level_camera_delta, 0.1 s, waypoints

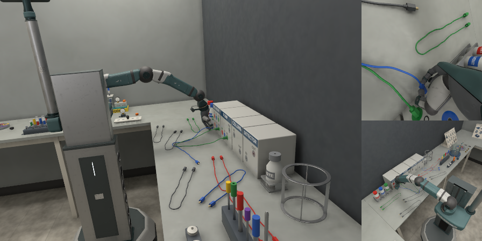R 157 555 1531, 44 73 -52, -7 61 79, 1, tips 15 35 106, 19 57 109, 7 46 62. Base. Camera 588, -2 30 95, 100 8 0

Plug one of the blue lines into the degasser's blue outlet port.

R508497501502496484499t503511494i501489493m500500499 B500500500
